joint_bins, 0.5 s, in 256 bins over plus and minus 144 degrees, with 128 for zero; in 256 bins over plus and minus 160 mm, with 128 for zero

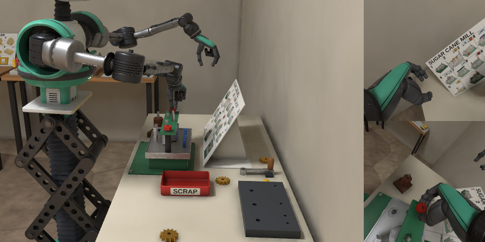R joints 85 18 -98 90 93 -44 -16, 414 126 183, -1 0 -100, 9 100 0, 22, tips 13 22 124, 24 59 126, 6 58 126, -10 42 57, -22 42 52. L joints 66 64 -48 95 65 -74 24, 561 350 336, 0 0 -100, -100 1 0, 38, tips 16 -20 124, 24 -73 126, 6 -73 125, -10 -40 66, -22 -40 59. Torso joints 339. Base. Camera 538 -1520 692, -5 94 -33, 100 5 0

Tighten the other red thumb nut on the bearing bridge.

124 126 130 138 89 109 192 17 129 128 129 128 128 128 128 128 128 127 129 127 128 128 128 128 128 128 128 128 128 128 101 128 128 128 128 128 128 128 128 128 128 128 128 128 128 128 127 128 128 128
